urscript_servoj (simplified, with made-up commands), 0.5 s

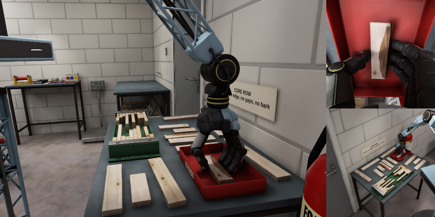R joints 8 73 23 75 -34 39 1, 839 82 29, 0 3 -100, 90 43 1, 43, tips 0 -34 176, 30 32 178, 0 32 178, -30 32 178. Torso joints 709. Camera 855 -524 336, -27 94 -22, 96 27 -3
servoj([0.1451, 1.2699, 0.4030, 1.3082, -0.5920, 0.6805, 0.0162])
rq_move(182)
set_thumb([0.000, -0.034, 0.176])
set_index([0.030, 0.032, 0.178])
set_middle([0.000, 0.032, 0.178])
set_ring([-0.030, 0.032, 0.178])
set_torso([0.709])

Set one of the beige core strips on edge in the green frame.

servoj([0.1655, 1.1936, 0.4312, 1.3539, -0.5850, 0.7189, 0.0184])
rq_move(167)
set_thumb([0.000, -0.040, 0.176])
set_index([0.030, 0.037, 0.178])
set_middle([0.000, 0.037, 0.178])
set_ring([-0.030, 0.037, 0.178])
set_torso([0.710])
